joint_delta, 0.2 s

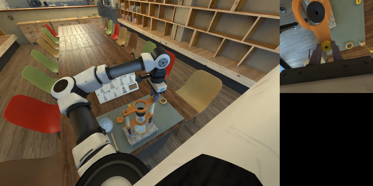R joints -12 96 72 121 75 102 169, 499 -295 1065, 0 0 -100, 98 -19 0, 27. Torso joints 672. Base. Head -32 46. Camera 238 -42 1465, 59 -37 -72, -53 -85 0

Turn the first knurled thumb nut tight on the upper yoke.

R502500500499500500501512 B500500500
